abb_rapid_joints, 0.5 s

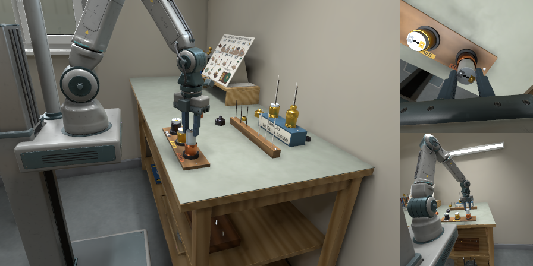R joints -7 20 -36 129 20 37 -83, 399 -160 105, 0 0 -100, 62 -78 0, 33. Torso joints 551. Base. Camera 215 -931 432, 25 89 -39, 97 -26 2
MoveAbsJ [-6.7,19.9,-36.5,128.9,20.3,36.6,-83.1], vmax, fine, tool0;
g_MoveTo 32.6;
Set_torso [551.0];
Set_base [0.0,0.0,0.0];

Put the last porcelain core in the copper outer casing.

MoveAbsJ [-5.2,21.6,-34.9,129.4,22.3,34.6,-84.7], vmax, fine, tool0;
g_MoveTo 23.0;
